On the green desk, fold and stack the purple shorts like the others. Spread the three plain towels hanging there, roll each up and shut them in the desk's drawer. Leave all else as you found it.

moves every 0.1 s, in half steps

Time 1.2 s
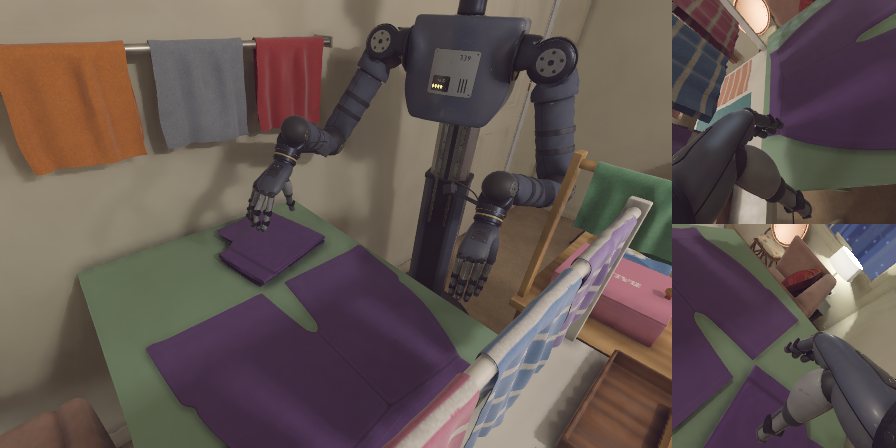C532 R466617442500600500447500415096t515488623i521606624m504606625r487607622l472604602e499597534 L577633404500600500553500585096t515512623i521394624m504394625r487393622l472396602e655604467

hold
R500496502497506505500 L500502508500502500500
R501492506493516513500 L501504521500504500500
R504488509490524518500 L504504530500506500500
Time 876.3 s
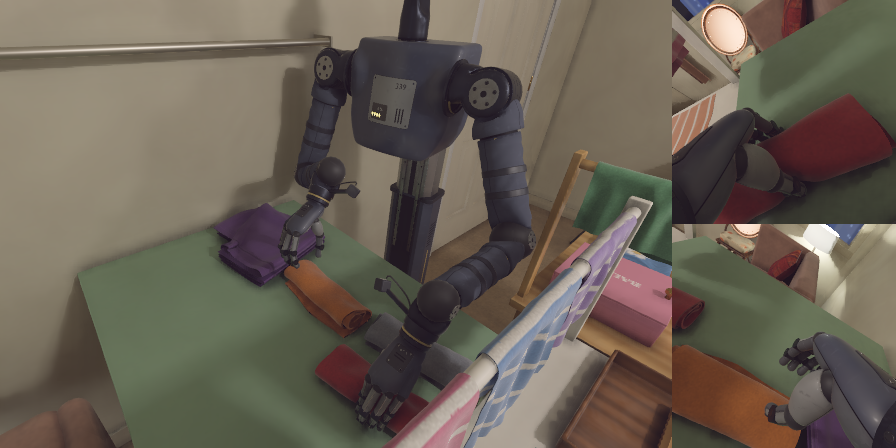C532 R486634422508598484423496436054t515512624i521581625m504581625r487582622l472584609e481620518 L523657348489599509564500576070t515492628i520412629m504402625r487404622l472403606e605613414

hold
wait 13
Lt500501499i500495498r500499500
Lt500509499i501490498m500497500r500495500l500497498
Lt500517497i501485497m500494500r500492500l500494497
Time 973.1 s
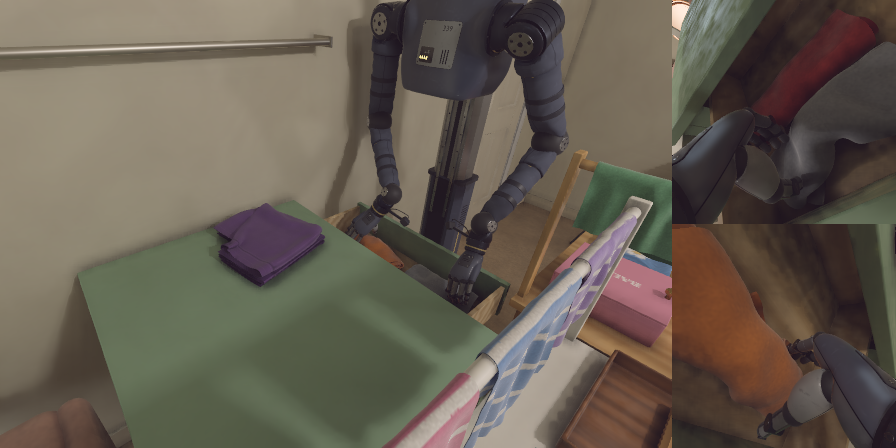C532 R532688524496587548420527446096t515491624i521603625m504603625r487604622l472602603e544592581 L600685448521598496575487565048t515485625i521422625m504422625r487421622l473419609e659581497

R487502511507498504500 L502502492500504502500
R487502511509498504500 L502500492500504500500
R487502513509498504500 L503500488498506500500
R487502513509498504500i500501500 L503502486
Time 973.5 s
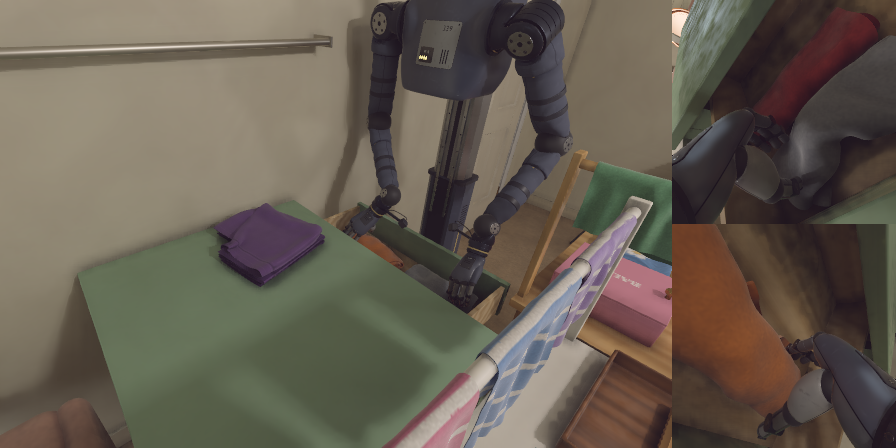C532 R529688527493584553420527446096t515491624i521603625m504603625r487604622l472602603e544593580 L601685446520598494577487562048t515485625i521422625m504422625r487421622l473419609e660580494

R485502513509498504500 L503502488500504500500
R485502513507498504500 L503500488500504500500
R485500513507498504500 L503500488500504502500
R490500510505498503500 L502500492
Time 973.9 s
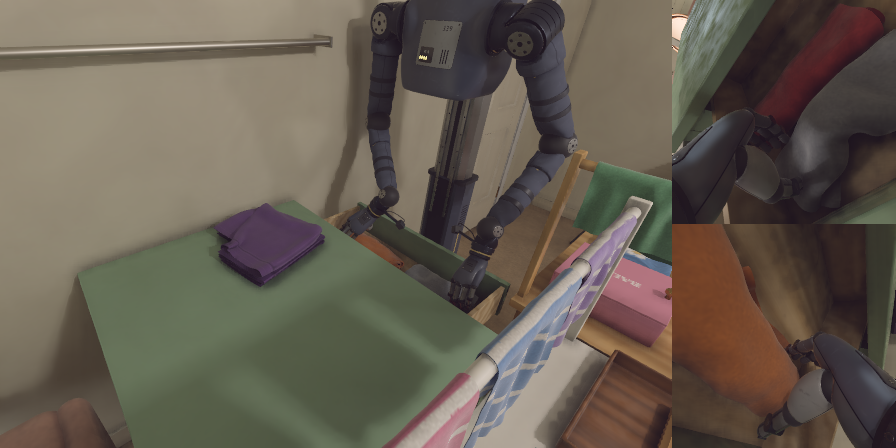C532 R526688529489581557420527446096t515491624i521602625m504603625r487604622l472602603e543593579 L602685443520598494579488560048t515485625i521422625m504422625r487421622l473419609e661580491

R495502505
Ri500502499
hold
R500498500 L498496500
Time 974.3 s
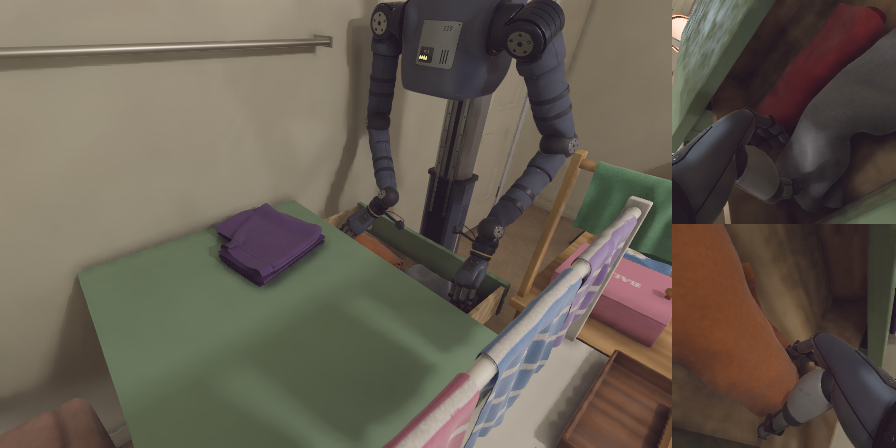C532 R526688529488581558420527446096t515491624i520601626m504603625r487604622l472602603e543593579 L602685443519598494579488560048t515485625i521422625m504422625r487421622l473419609e661580490

R499480496498500500500i501504498 L498478502
R500464492498500502500 L498462502502498502500
R503462486495502503500i501504499 L497458503
R509466479494502501500i500503499 L495458503499498504500
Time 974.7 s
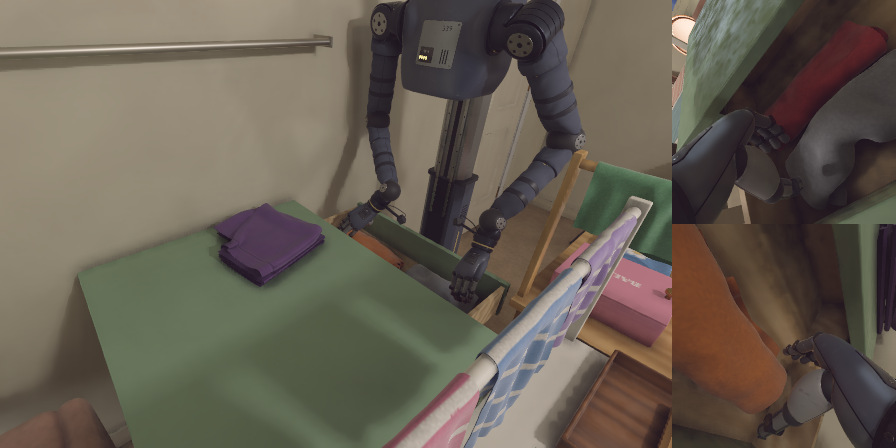C532 R526681527488583555419524446096t515491624i521602625m504603625r487604622l472602603e543592582 L601677444518598494579489561048t515485625i521422625m504422625r487421622l473419609e665577490

R517472469489504495500e500500502 L495462503501498506500
R526476457482508490500 L493464503503496507500
R537480445478512487500 L491466504505496507500
R548484435479512485500 L492470506504496509500
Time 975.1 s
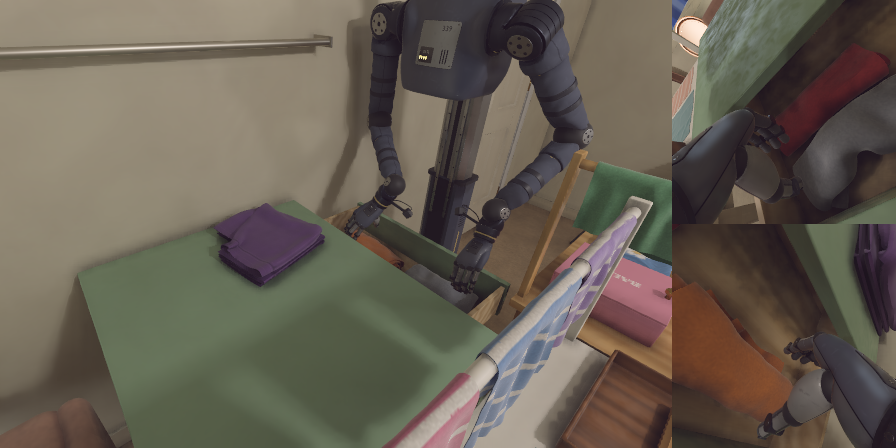C532 R533676516498590544418524448096t515491624i521603625m504603625r487604622l472602603e545592582 L599669445513599497577492563048t515485625i521422625m504422625r487421622l473419609e670574491

R552486434479510485500 L493474505502496509500
R547490437478510487500 L491476504503498507500
R543498446478510487500 L490480506503498507500
R539504454478512487500 L490484506501498506500
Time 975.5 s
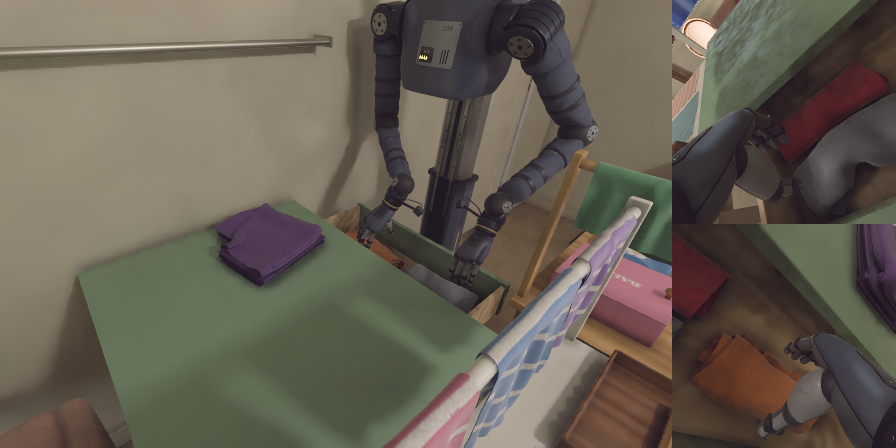C532 R544675502511595528416524451096t515491624i521603625m504603625r487604622l472602603e550593576 L597664446507600499576496564048t515485625i521422625m504422625r487421622l473419609e672572491

R536508457480512487500e510500482 L493486505501500506500
R532512460480510487500 L493488505501500506500
R526514469480510487500 L495490503501500506500
R517516479482510488500 L496494501501500506500
